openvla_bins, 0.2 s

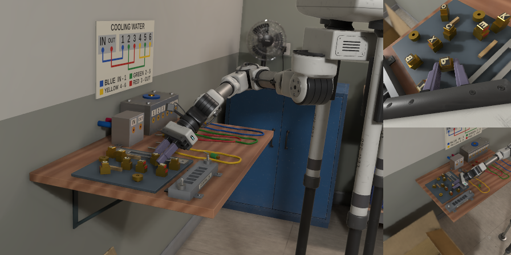R -101 91 1358, -65 71 -28, -60 -25 76, 27. Base. Camera 470, 6 -97 -25

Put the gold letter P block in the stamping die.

128 128 128 127 128 129 49 128 128 128
